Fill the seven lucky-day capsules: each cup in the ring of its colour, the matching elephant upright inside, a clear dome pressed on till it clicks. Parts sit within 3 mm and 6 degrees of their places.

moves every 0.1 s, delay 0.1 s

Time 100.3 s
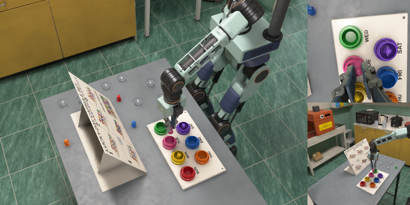C552 R514814466500600501586500550014e579707512

R498506489499510500500
hold
R500500500
hold
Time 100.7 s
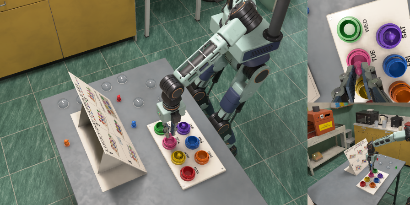C552 R513815463500600500590500543014e578710511

hold
R500503501
R500508501
R500514501
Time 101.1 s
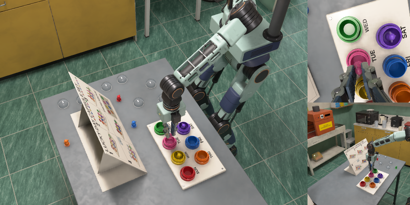C552 R513817463500600500590500543014e578711510

R500518501e500511495
R500516501
R500510500
R500506500
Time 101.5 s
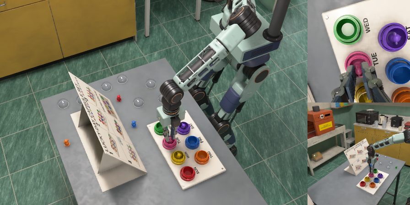C552 R513823463500600500590500543014e577714509

R500504500
R500502500
R500501500500499500516
hold
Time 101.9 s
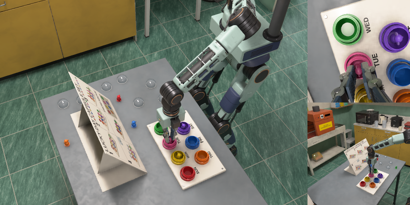C552 R513825463500600500590500543015e577715509

R500500500500500500500
hold
hold
hold
R500488500
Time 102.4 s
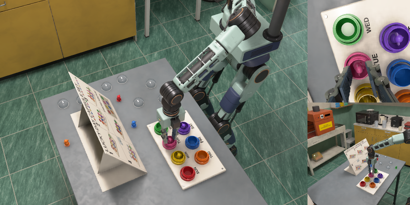C552 R513825463500600500590500543030e577715509

R501477503500501500500
R502476518500504500500
R503483534500506500510
R504493545500508500500
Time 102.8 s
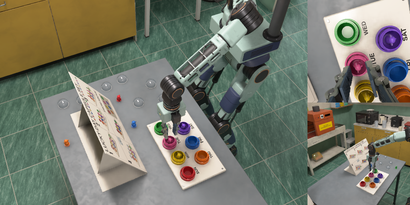C552 R514816469500600500592500540030e580705513

R505502550501510500500e510479511
R505506551501511500500e508483510
R505506551501512500500e504483511
R505503551501513499500e502483512
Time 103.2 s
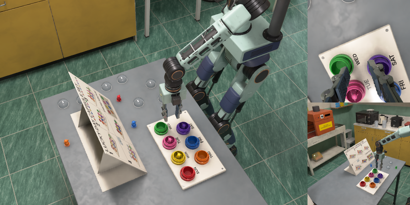C552 R516817491499600499597501525040e583696518

R505500552501514499500e501483512
R505499552501513500500
R505500552501512500500
R505501552501512500500
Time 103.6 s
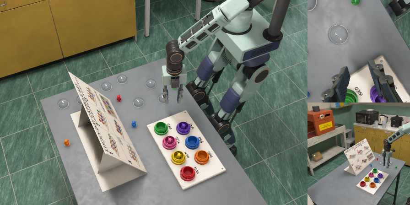C552 R519818517500600499600500502040e582687525

R504502550501511500500
R504503547501509500500
R504503543501507500500
R504502535501505499500e492495508
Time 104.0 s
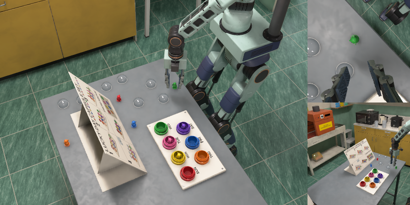C552 R521819538499600499599501488040e578682531

R503501525501503499500e495498505
R501500513501502500500e498499502
hold
hold
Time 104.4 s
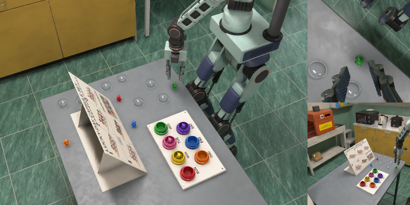C552 R521819545500600500599500484040e576681533

hold
hold
R500512500
R500523499
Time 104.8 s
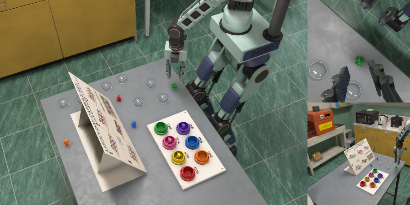C552 R522821545500600500599500485040e575682532

R500522499
R501516500
R501510500
R500506499
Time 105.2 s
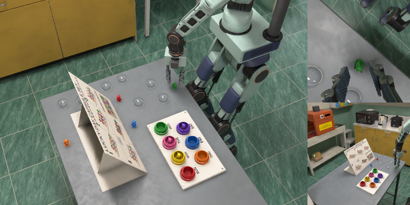C552 R522829544500600500599500485040e569687529

hold
R500501500
R500501500500500500469
hold
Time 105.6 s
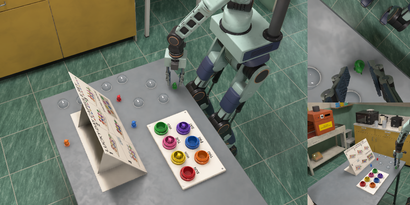C552 R521830544500600500599500484039e569687529

hold
hold
hold
hold
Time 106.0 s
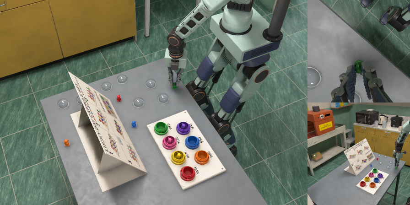C552 R521830544500600500599500484014e569687529

hold
R500500500500500500494
hold
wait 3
R500488500500498500500
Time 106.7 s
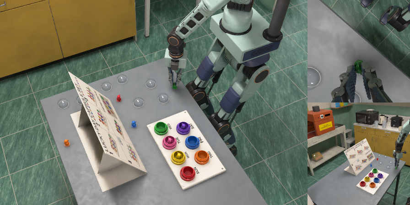C552 R521830544500600500599500484014e569687529

R499476499500495500500
R498471492500483500500
R496473484500469500500
R494479478500462499500e511490508
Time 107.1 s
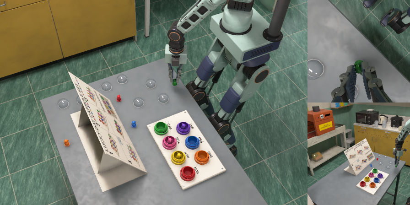C552 R521820542500600500600500504014e576680535

R493486476500461499500e505495504
R493492476500462500500e499497504
R494494477499462500500e496497504
R494496478499462500500
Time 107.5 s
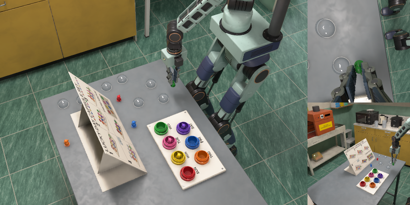C552 R518814531500600501581500559014e576678536

R494497478499461500500
R495498479499461500500
R495498480499462500500
R495499481499462500500
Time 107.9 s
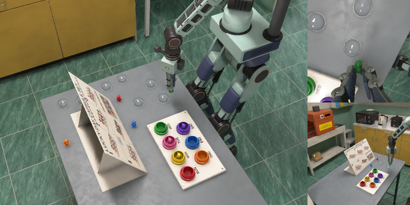C552 R516813522500600500533500594014e573678538

R495499480499461500500
R495499480499462500500
R495500480500462500500e493505498
R495500481500461500500e493505497
